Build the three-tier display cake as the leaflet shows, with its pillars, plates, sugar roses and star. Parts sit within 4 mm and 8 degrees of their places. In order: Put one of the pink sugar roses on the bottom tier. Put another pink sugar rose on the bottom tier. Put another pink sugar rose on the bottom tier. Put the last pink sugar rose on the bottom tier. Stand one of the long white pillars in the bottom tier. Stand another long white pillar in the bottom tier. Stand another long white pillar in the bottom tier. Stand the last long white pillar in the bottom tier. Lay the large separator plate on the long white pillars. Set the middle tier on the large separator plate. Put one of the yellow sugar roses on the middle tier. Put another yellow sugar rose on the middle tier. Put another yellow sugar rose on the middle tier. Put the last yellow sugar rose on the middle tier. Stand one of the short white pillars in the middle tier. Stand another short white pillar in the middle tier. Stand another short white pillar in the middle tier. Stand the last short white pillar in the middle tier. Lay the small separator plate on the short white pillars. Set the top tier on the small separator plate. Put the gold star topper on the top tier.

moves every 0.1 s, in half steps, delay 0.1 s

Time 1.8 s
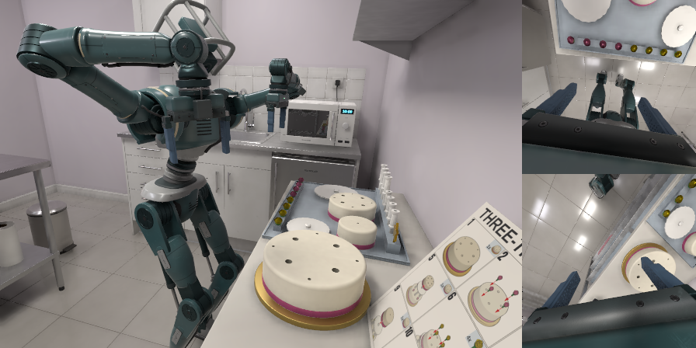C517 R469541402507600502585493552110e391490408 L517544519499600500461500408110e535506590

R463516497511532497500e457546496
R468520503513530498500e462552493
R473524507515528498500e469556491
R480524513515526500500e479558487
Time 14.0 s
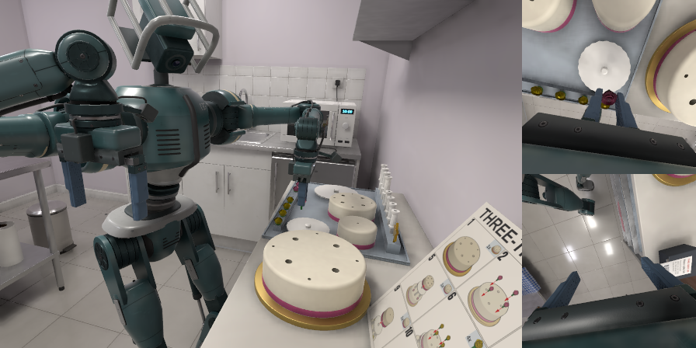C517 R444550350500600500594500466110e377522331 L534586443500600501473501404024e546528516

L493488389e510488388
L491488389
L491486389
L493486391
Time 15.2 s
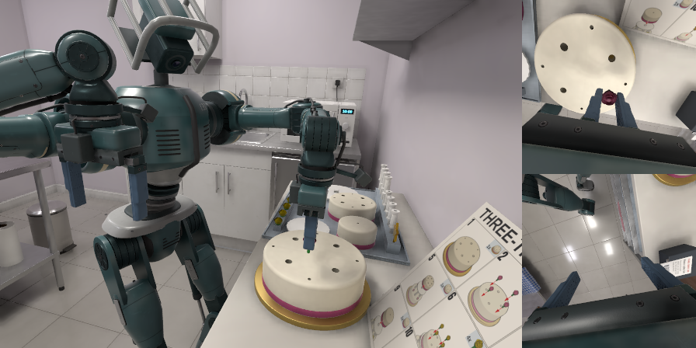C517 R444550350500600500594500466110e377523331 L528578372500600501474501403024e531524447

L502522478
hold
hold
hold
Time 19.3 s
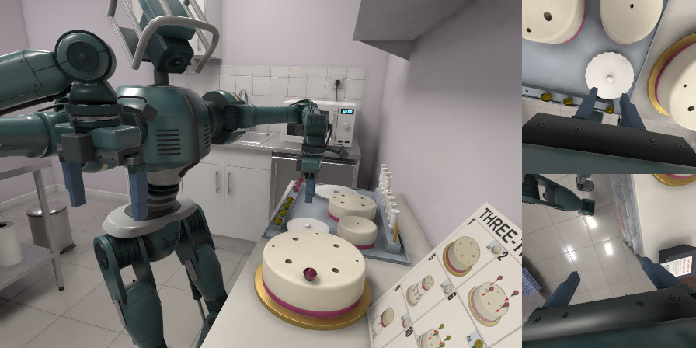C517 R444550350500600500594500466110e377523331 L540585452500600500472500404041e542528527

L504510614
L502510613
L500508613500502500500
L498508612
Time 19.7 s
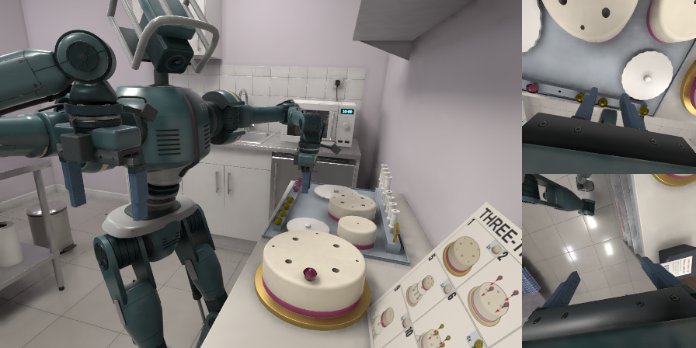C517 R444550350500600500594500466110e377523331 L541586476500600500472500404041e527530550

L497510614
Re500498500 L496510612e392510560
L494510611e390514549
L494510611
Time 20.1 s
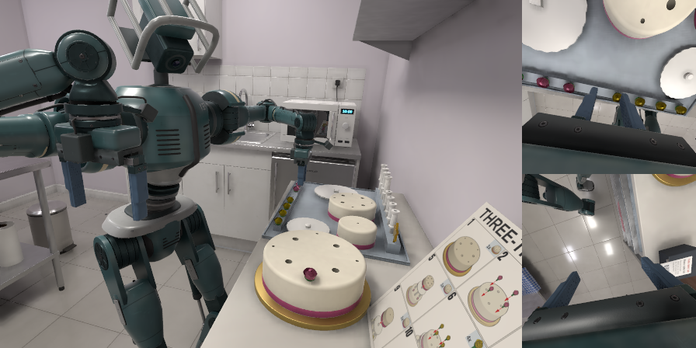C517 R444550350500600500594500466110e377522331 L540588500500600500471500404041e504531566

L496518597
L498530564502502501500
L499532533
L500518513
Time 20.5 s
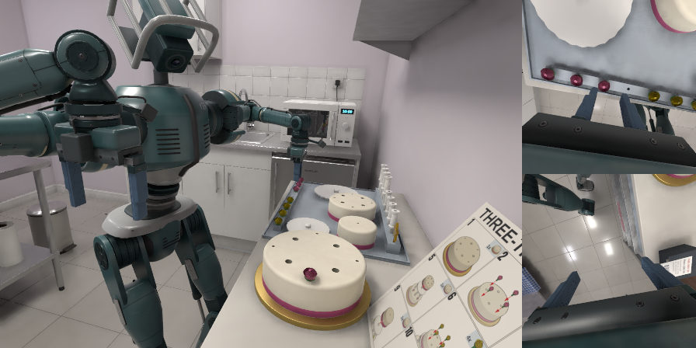C517 R443550350500600500594500466110e377522331 L539592520500600500471500404041e486532572

hold
hold
L500518500
L500538500
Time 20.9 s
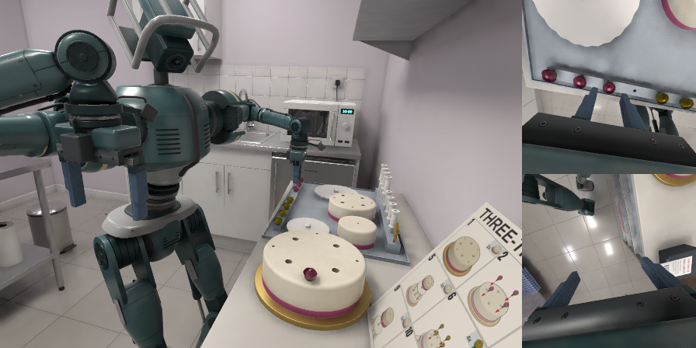C517 R444550350500600500594500466110e377522331 L539594521500600500471500404041e485532572

L500548500e509506497
L501544498e509506498
L500526500
hold
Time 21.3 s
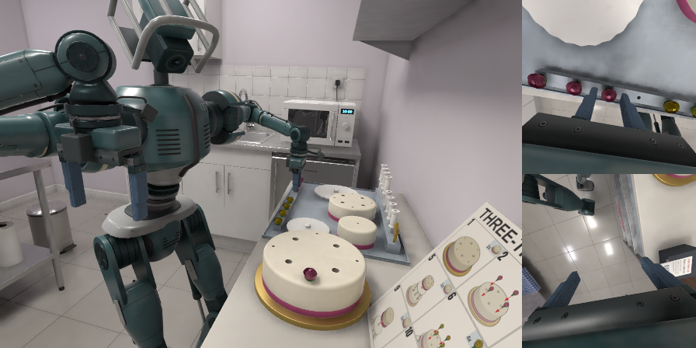C517 R444550350500600500594500466110e377522331 L539603521500600500470500404041e486532572

L500500500
L500500500500500500477
hold
hold
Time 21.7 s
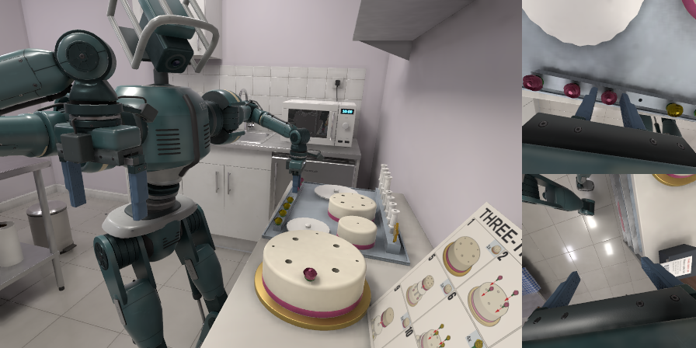C517 R444550350500600500594500466110e377522331 L539604521500600500470500404041e487532572

hold
hold
hold
L501500498500498500493
L501500498500498500504
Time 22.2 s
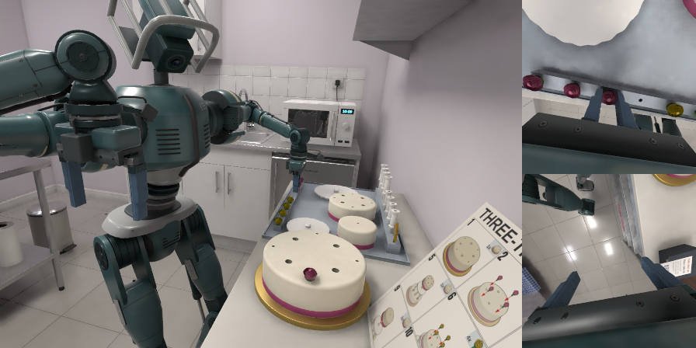C517 R444550350500600500594500466110e377522331 L539604521500600500471500404024e487532572

L500500500
hold
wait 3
L500474500
L501448496
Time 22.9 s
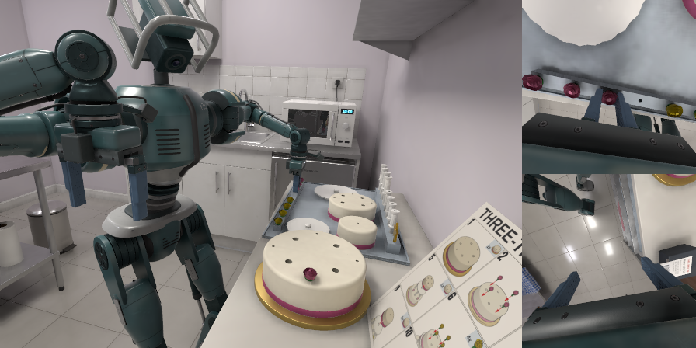C517 R444550350500600500594500466110e377522331 L539604521500600500471500404024e487532572

L503440470
L508448440
L511464414
L513480400
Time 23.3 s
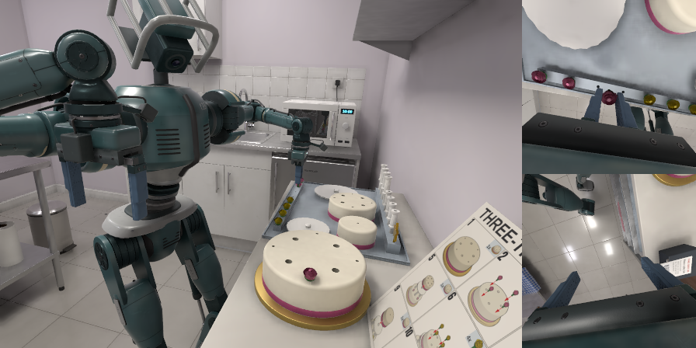C517 R444550350500600500594500466110e377522331 L540592513500600500471501404024e491532571

L513488393
L514488391
L514488391
L514488389498498499500
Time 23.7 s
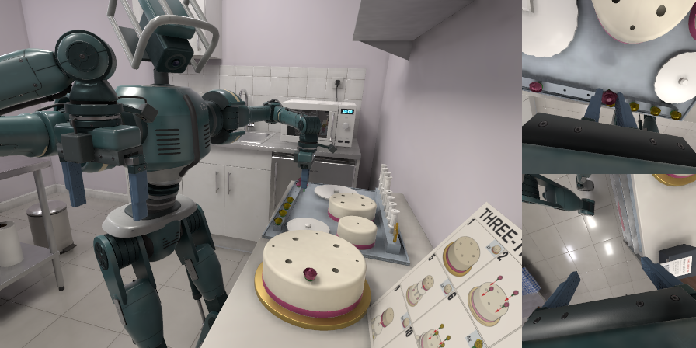C517 R444550350500600500594500466110e377522331 L543589490500600501471501404024e513531561

L514488389
Re500502500 L512488389e584486408
L514488391
L515488392
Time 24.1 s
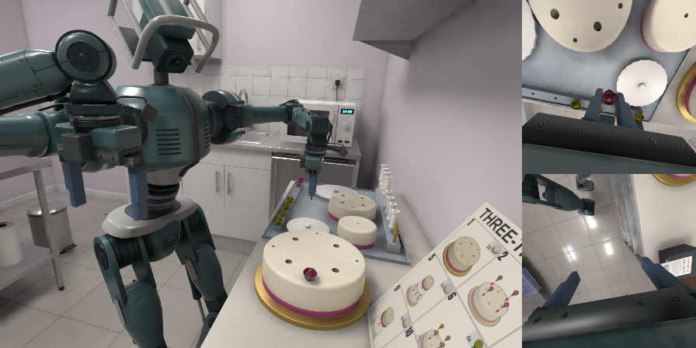C517 R444550350500600500594500466110e377522331 L546587466500600500472500404024e533529543

L514490391
L514490391500498500500
L513488393
L512488391
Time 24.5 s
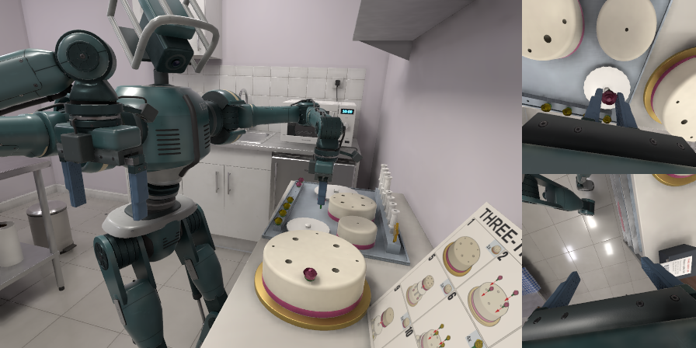C517 R444550350500600500594500466110e377522331 L549585443500600501473501404024e545527521

L514488391e517490392
L514488391e509486394
L514488391
L514488391498498499500
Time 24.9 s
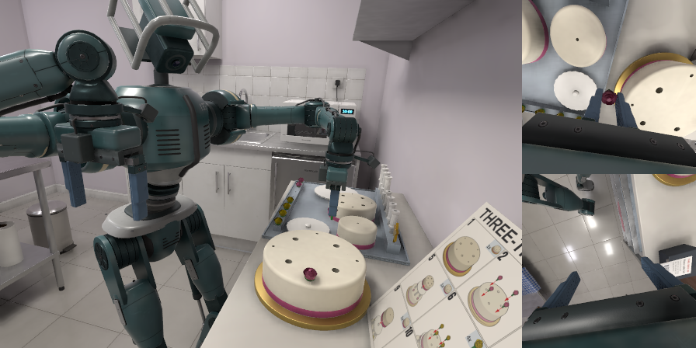C517 R444550350500600500594500466110e377523331 L551583420500600501473501404024e549525498

L515488392
L515488392
L514490391
L514492398
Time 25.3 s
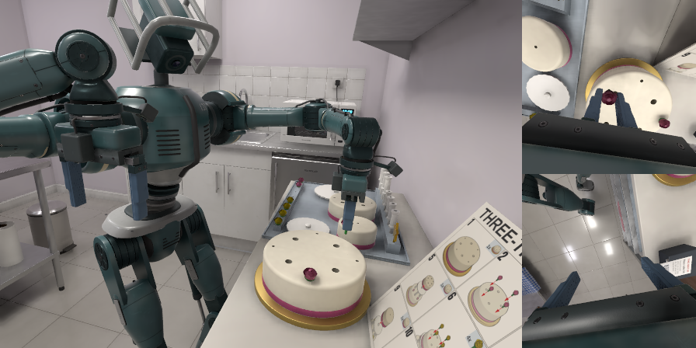C517 R444550350500600500594500466110e377523331 L554580397499600501474501403024e546525474

L511510422
L508526452
L506524479
hold
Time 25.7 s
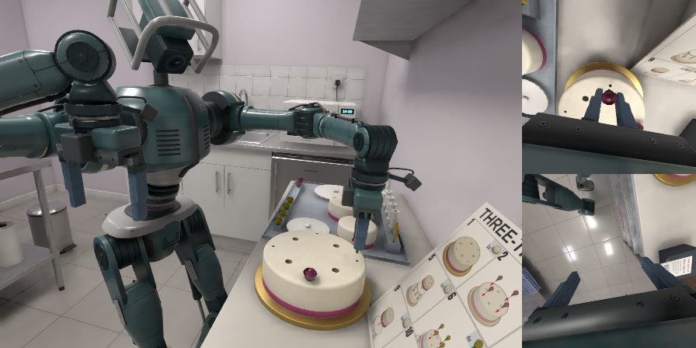C517 R444550350500600500594500466110e377523331 L555583382500600501474501403024e537527455

hold
hold
L502506501
L502512501
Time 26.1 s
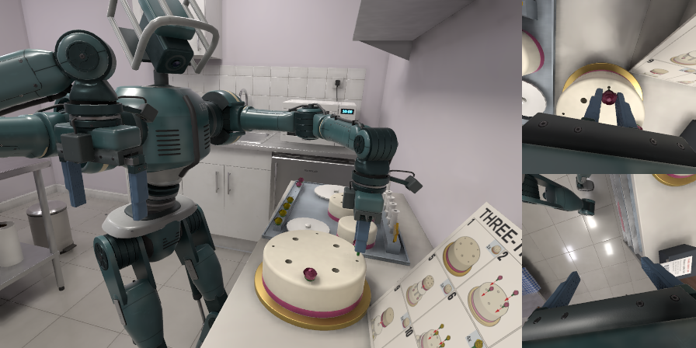C517 R444550350500600500594500466110e377523331 L556584382500600500474500403024e537527455

L500514500
L500512500e499496502
L500512500e499496502
L500514500e500502500
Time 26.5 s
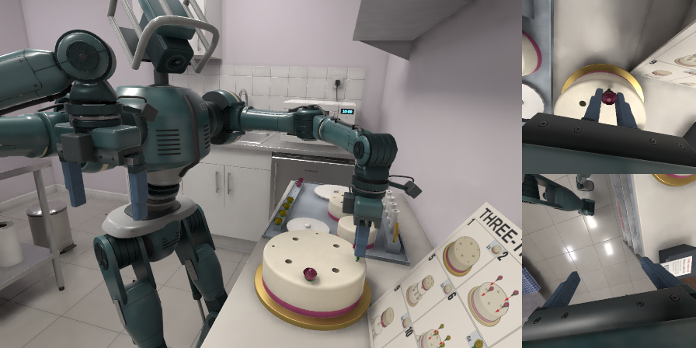C517 R444550350500600500594500466110e377523331 L556586382500600500474500403024e537528455

L500522500e500514500
L502526501
L500518500
hold
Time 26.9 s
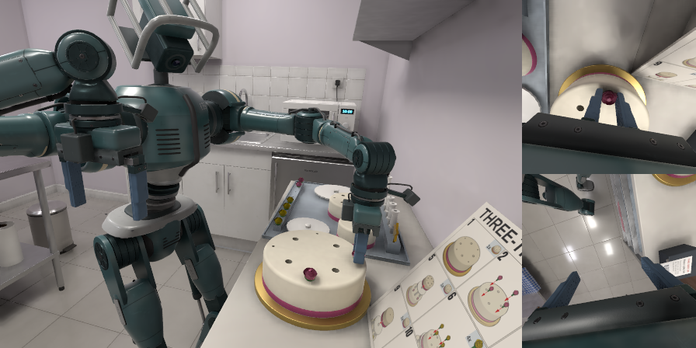C517 R444550350500600500594500466110e377522331 L556591382500600500474500403024e537530455

hold
L500502500500500500517
hold
hold
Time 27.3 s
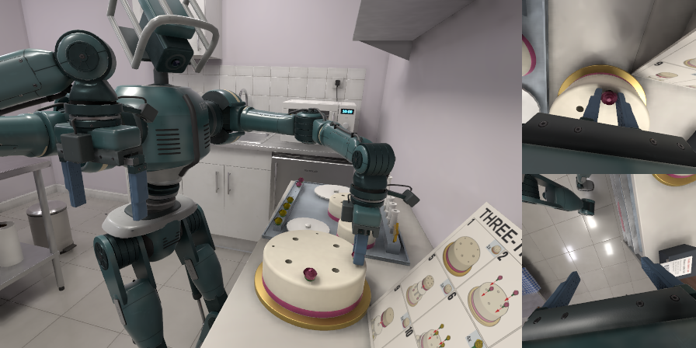C517 R444550350500600500594500466110e377522331 L556591382500600500474500403031e537530455

hold
hold
hold
L500484500
L500454500
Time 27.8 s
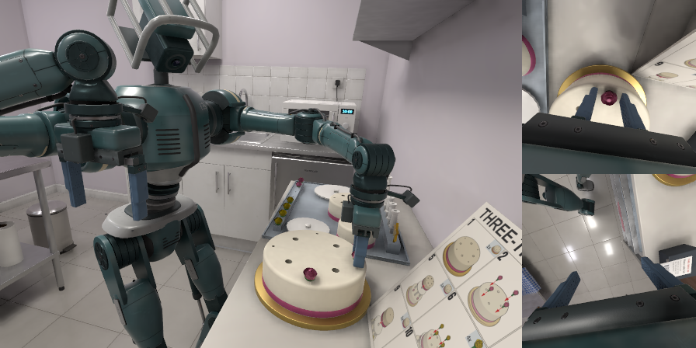C517 R444550350500600500594500466110e377522331 L556591382500600500474500403041e537530455

L499438516
L496444549
L494466582
L493490600e542488604
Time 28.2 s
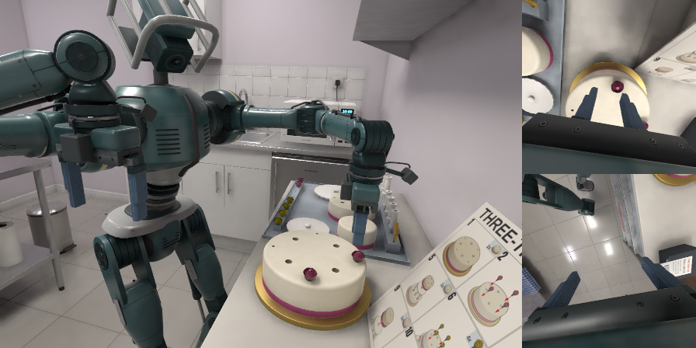C517 R444550350500600500594500466110e377522331 L555580389500600500474500403041e540525460

L490506610e535494613
L489510614e526496616
L491510614
L491512614502502501500
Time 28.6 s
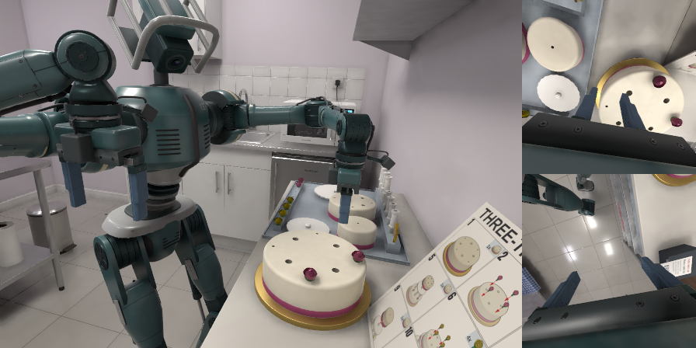C517 R444550350500600500594500466110e377523331 L553580411500600499474500403041e548523484

L492512612
L490510612
L489510614
L491512614
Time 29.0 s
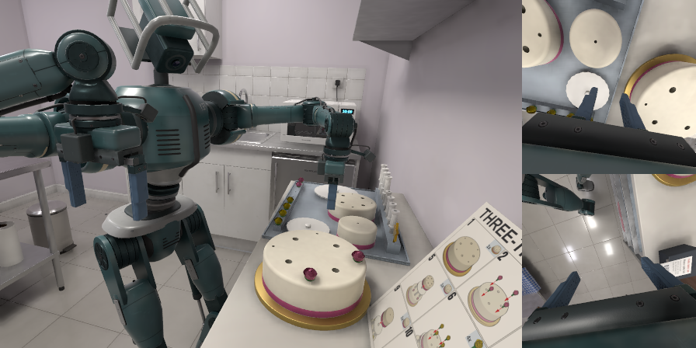C517 R444550350500600500594500466110e377523331 L552582435501600500473500404041e548525507

L491512614
L492510612
L489510614
L490510612502502501500
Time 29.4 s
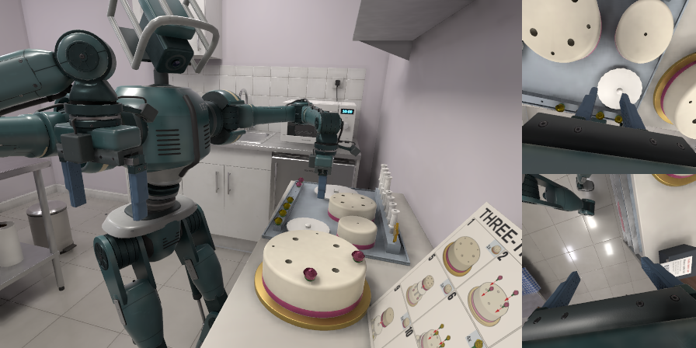C517 R444550350500600500594500466110e377523331 L550584459500600500473500404041e541527530

L490510610
L490510610
L492510612499500502500
L492508610
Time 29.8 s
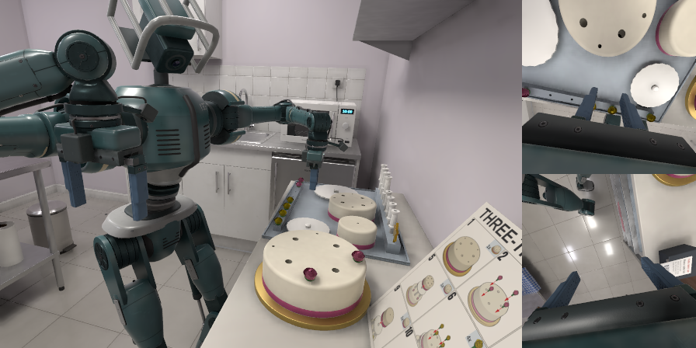C517 R444550350500600500594500466110e377523331 L548586482500600500472500404041e526530551

L490508610
L490510610502502501500e401512554
L490510612e401516544
L490510610e401514537
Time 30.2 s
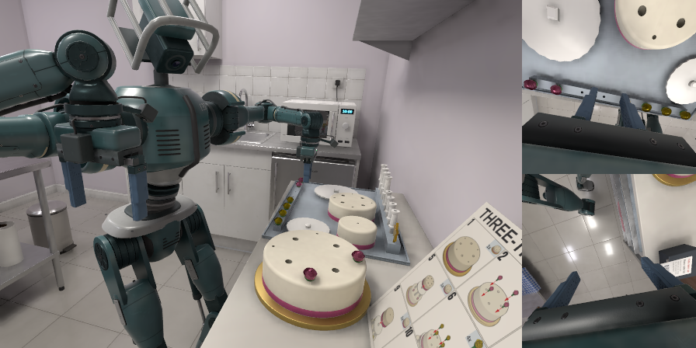C517 R444550350500600500594500466110e377523331 L546587506500600500471500404041e505532566

L490508610e404508530
L490510610e413506520
L493516594e432506511
L496532563
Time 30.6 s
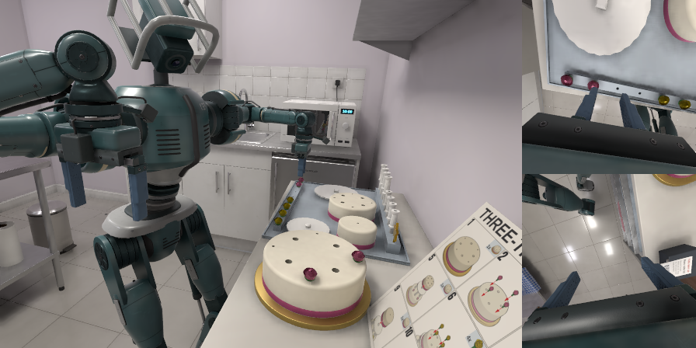C517 R444550350500600500594500466110e377523331 L544589529500600500472500404041e485534572

L499532533
L498518512
hold
hold
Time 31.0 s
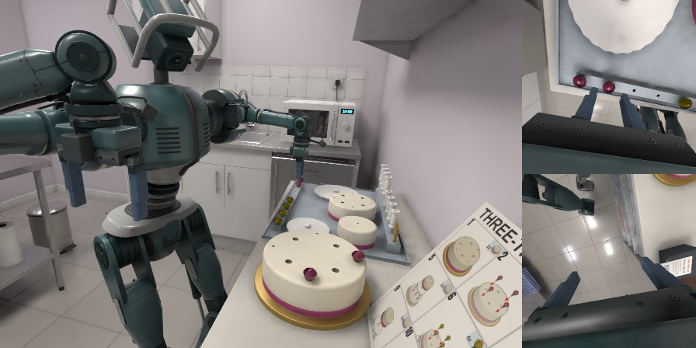C517 R444550350500600500594500466110e377522331 L543594536500600500471500404041e479534573

hold
L502520499
L502540501
L502548501
L500544500
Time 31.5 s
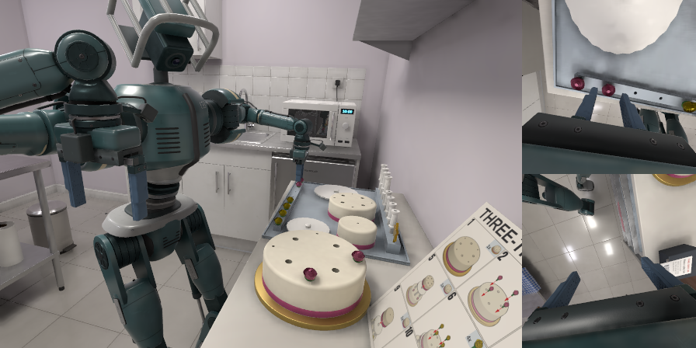C517 R444550350500600500594500466110e377522331 L544598536500600501471500404041e480534573

L500528500
hold
hold
L500500500500500500477
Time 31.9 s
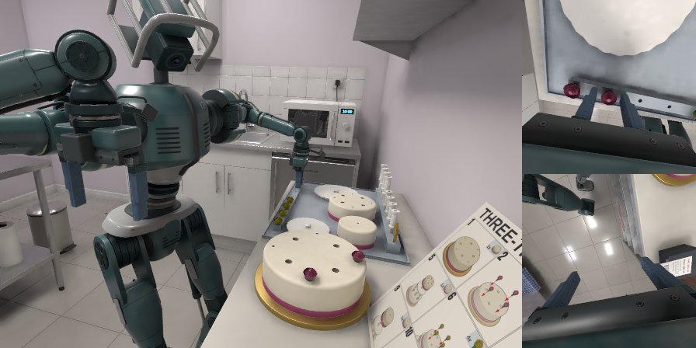C517 R444550350500600500594500466110e377522331 L544604536500600500471500404041e481533573

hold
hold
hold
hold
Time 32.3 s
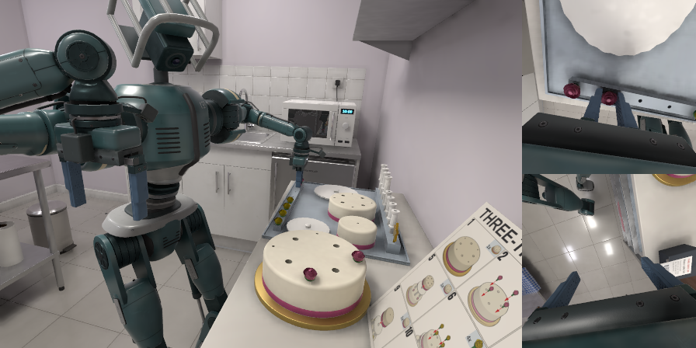C517 R444550350500600500594500466110e377522331 L544604536500600500471500404024e481533573

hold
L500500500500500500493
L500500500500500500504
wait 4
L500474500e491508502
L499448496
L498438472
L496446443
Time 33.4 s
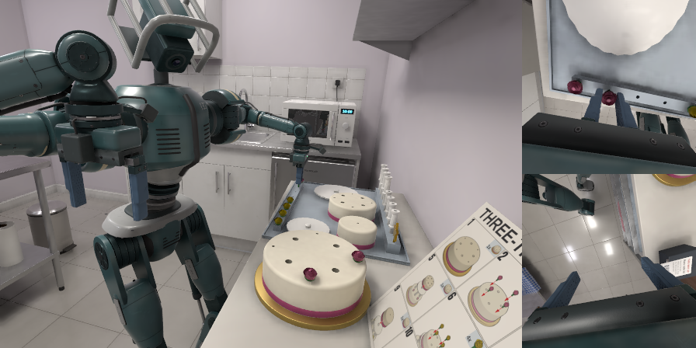C517 R444550350500600500594500466110e377522331 L544599535500600500471500404024e480534573

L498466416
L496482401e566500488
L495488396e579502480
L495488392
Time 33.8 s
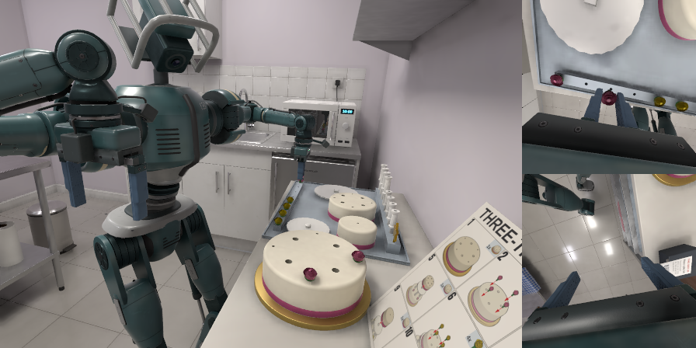C517 R444550350500600500594500466110e377522331 L543591519500600501471501404024e489533571

L492490393
L490490395498498499500
L488490394
L487490396
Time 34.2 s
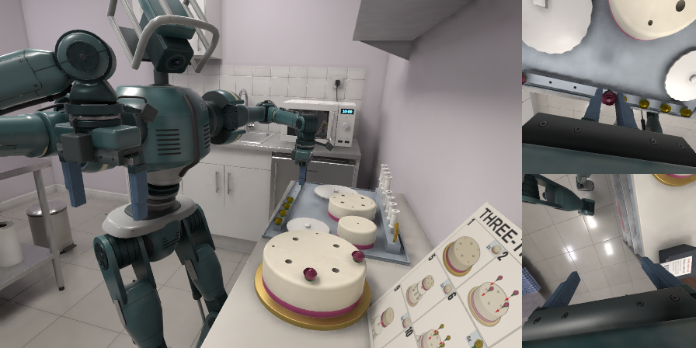C517 R444550350500600500594500466110e377522331 L541589497500600501472500404024e508532564

L485490395
L483490395
Re502500501 L479490394e584482408
L479490396500498500500
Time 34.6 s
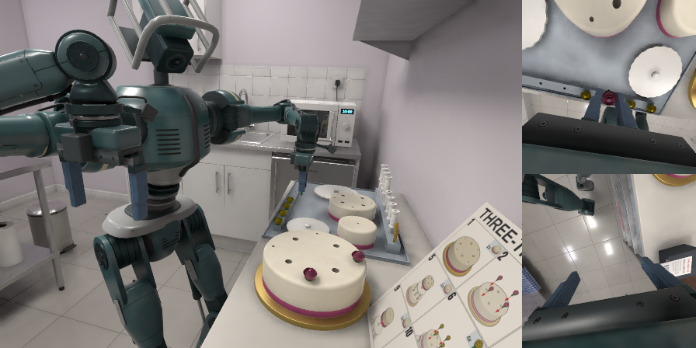C517 R444550350500600500594500466110e377522331 L538587474500600500472500404024e528530549

L477488395
L474490396
L474490398
L470488397
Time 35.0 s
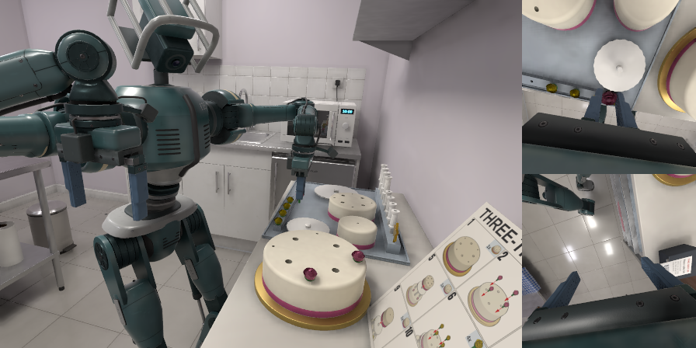C517 R444550350500600500594500466110e377522331 L533585452500600501473501404024e543526526

L468488399e525482388
L468490399
L466490398498498499500
L463490399
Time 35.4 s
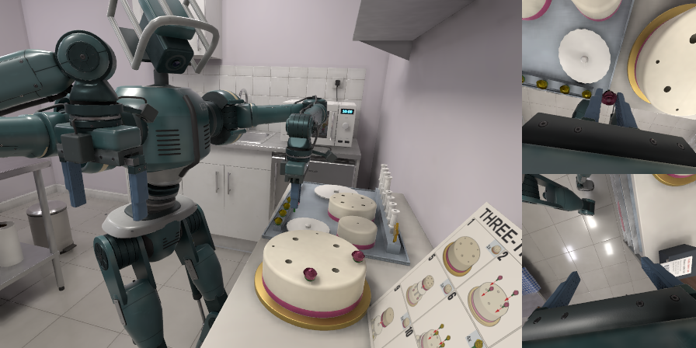C517 R444550350500600500594500466110e377523331 L526583431500600501473501404024e548523502

L461490401
L460490403
L458490402e474490396
L461492407e470490405
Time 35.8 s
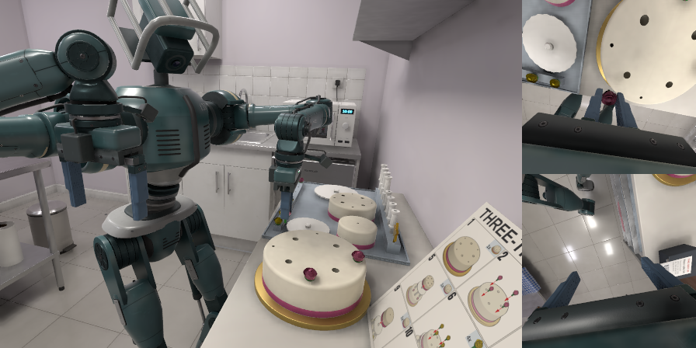C517 R444550350500600500594500466110e377523331 L518581410500600501474501403024e547522479

L471510431
L483526459
L495524482
hold
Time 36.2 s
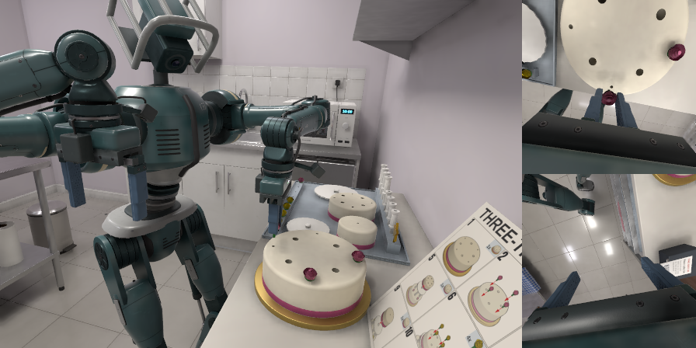C517 R444550350500600500594500466110e377523331 L511582395500600500474500403024e541522463

hold
hold
hold
L500508500
L500518500
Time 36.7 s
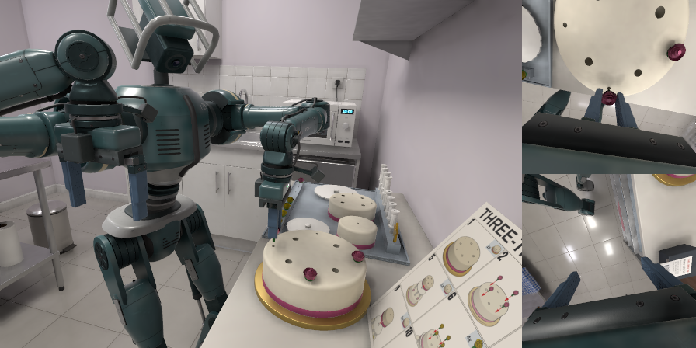C517 R444550350500600500594500466110e377523331 L511583394500600500474500403024e541523463

L500520500
L500518500
L500522500
L500526500
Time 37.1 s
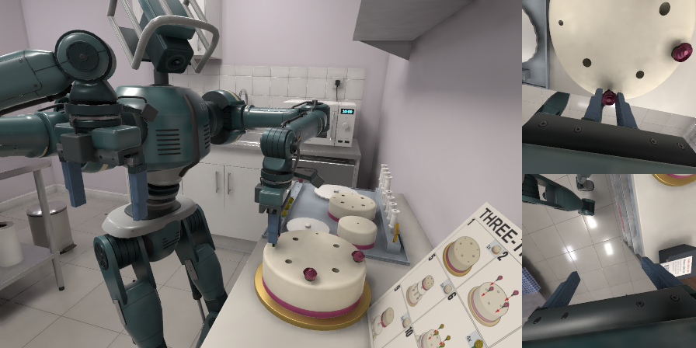C517 R444550350500600500594500466110e377523331 L511587394500600500474500403024e541525462

L500518500
hold
hold
L500502500500498500517
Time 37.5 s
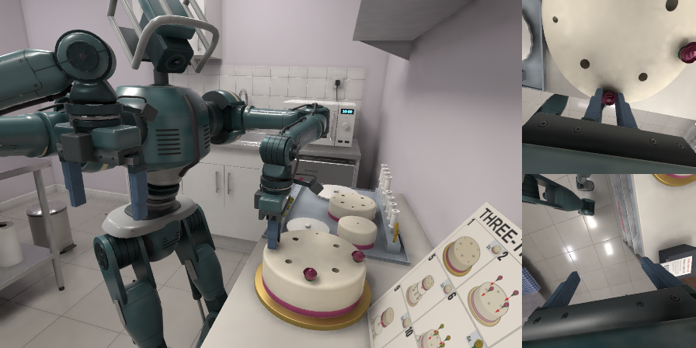C517 R444550350500600500594500466110e377523331 L511590394500600500474500403024e541527462

hold
hold
hold
hold
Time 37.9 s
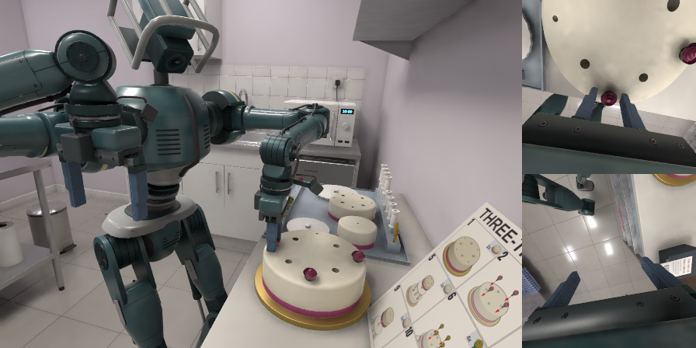C517 R444550350500600500594500466110e377523331 L511591394500600500475500403041e541527462

hold
L500484500
L500454500
L506440516
L516446544e516468544
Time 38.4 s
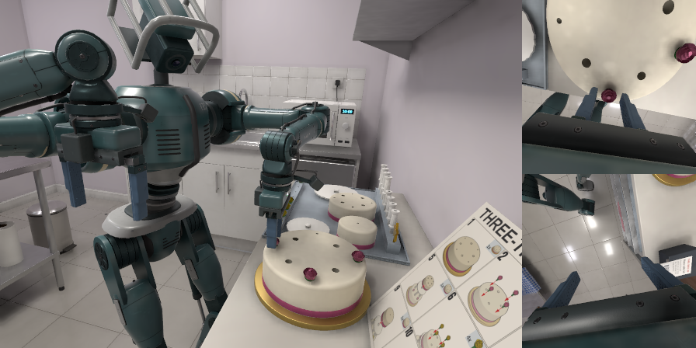C517 R444550350500600500594500466110e377523331 L511588394500600500475500403041e541525462

L528466573e524476572
L536490590502502501500e528494590
L537506599e526504604
L539510601e518504608
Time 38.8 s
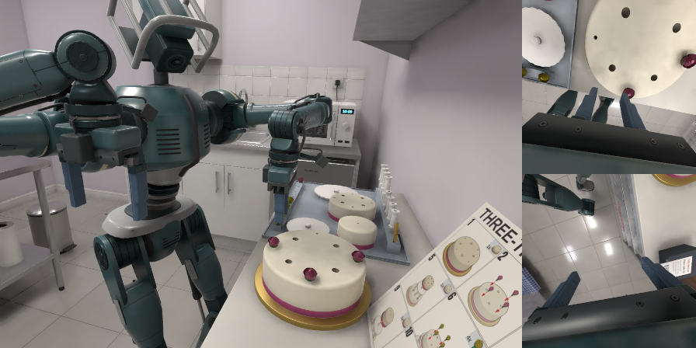C517 R444550350500600500594500466110e377522331 L517579407500600500474500403041e546521476

L538508603
L536508603
L534510602
L534510604500502500500
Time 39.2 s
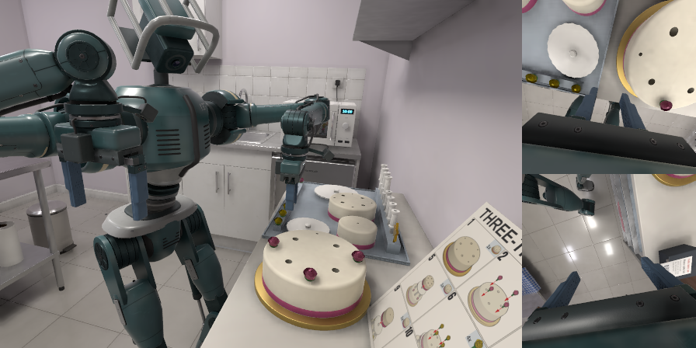C517 R444550350500600500594500466110e377523331 L524580426500600500474500403041e548522500

L532508603
L529508605
L529508605
L527508604
